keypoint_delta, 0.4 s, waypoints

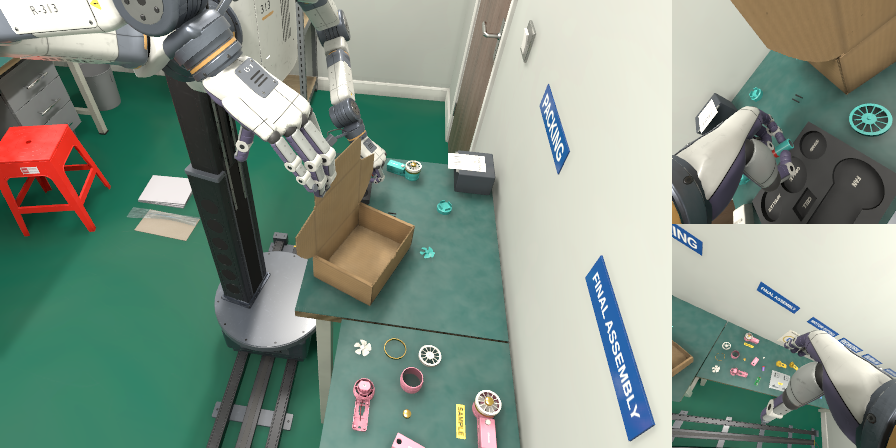R -63 358 434, 0 100 0, 93 0 -36, 96, tips 15 -12 123, 21 106 124, 4 106 125, -13 107 122, -28 104 102. L 108 924 1042, -1 100 -1, -84 0 55, 4, tips 18 -33 106, 18 -59 108, 6 -45 65, -10 -42 58, -22 -41 52. Base. Camera 965, 0 73 68, 100 -1 0

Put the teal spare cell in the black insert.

R500500500 L462499535501500492499500508t500498498i500504498m500500500r500500500l500500501 B500500500
